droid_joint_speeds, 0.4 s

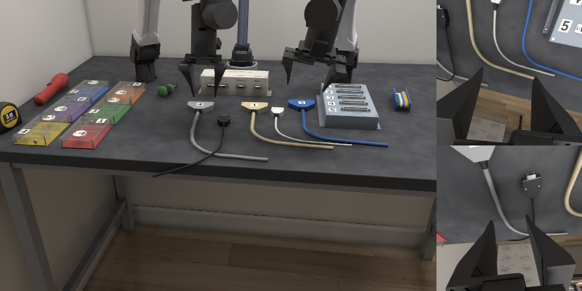R joints 40 24 82 62 100 34, 364 -49 84, 26 0 -96, -9 100 -3, 48. L joints 13 25 73 79 80 11, 394 185 127, 1 -18 -98, 5 98 -18, 75. Camera 1288 142 447, -87 -15 -47, -16 99 -2

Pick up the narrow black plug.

[0.35, 0.00, 0.16, -0.28, 0.10, 0.28, 0.36, 0.12, 0.03, -0.07, 0.03, -0.09, 0.11, 0.00]
